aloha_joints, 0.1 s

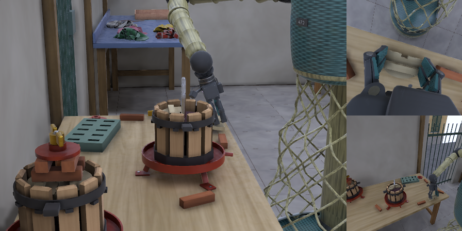R joints 84 59 58 130 -100 -62 -87, 409 -208 772, -28 12 -95, 39 92 1, 87. Torso joints 718. Base. Camera 1421 1436 1363, -42 -86 -29, -90 44 0
[1.459, 1.021, 1.009, 2.275, -1.737, -1.083, -1.511, 0.78, 0.718, 0.000, 0.000, 0.000]

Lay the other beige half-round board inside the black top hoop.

[1.490, 1.035, 1.059, 2.314, -1.692, -1.098, -1.372, 0.69, 0.717, 0.000, 0.000, 0.000]
